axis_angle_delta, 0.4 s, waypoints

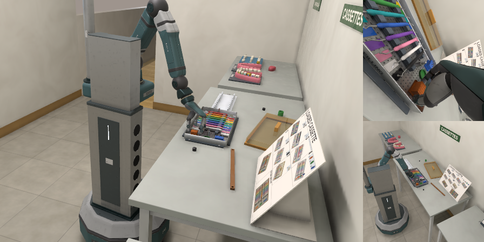R -87 -442 32, -34 -1 -94, 14 -99 -4, 22, tips 15 21 124, 15 72 125, 7 43 71. Base. Camera -1306 -876 656, 84 35 -41, 41 -91 7

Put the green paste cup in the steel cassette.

position: 0.5 -0.8 4.0; rotation: 0.84 -0.48 -0.24 0.7; gripper: 2.4; thumb: 0.0 0.0 0.0; index: 0.0 0.1 0.0; middle: 0.0 0.0 0.2
base: 0.0 0.0 0.0
